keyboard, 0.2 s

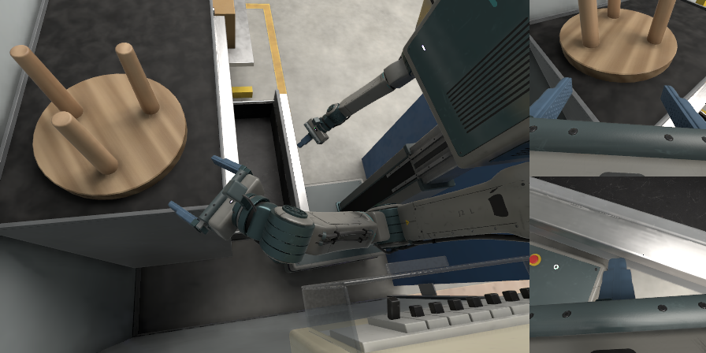R 268 1058 622, -59 74 -32, -52 -5 85, 0. L -80 493 193, -74 41 53, 58 0 81, 110. Camera 1251, 9 91 40, 100 -10 0

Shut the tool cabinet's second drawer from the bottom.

R> a31 s4
